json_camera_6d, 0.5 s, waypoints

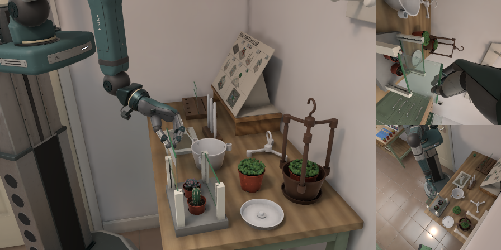R -45 47 877, 22 87 -44, 97 -17 16, 0, tips 15 40 125, 24 54 125, 6 54 125. Base. Camera 652, -5 -90 -43
{"arm": {"position": [-0.045, 0.047, 0.877], "rotation": [-0.067, 0.465, 0.883, 0.973, -0.167, 0.162], "gripper": 0.000, "thumb": [0.015, 0.040, 0.125], "index": [0.024, 0.054, 0.125], "middle": [0.006, 0.054, 0.125]}, "base": [0.000, 0.000, 0.000]}

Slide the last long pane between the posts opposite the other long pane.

{"arm": {"position": [-0.043, 0.094, 0.901], "rotation": [-0.065, 0.436, 0.898, 0.976, -0.160, 0.149], "gripper": 0.000, "thumb": [0.016, 0.053, 0.121], "index": [0.022, 0.048, 0.124], "middle": [0.006, 0.048, 0.123]}, "base": [0.000, 0.000, 0.000]}
